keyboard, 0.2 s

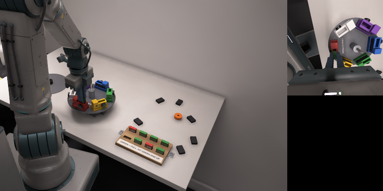R -195 636 796, 1 100 4, 46 -4 89, 9. Camera 759, 5 61 79, 100 -8 0

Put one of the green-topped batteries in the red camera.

> f7 s1 x9
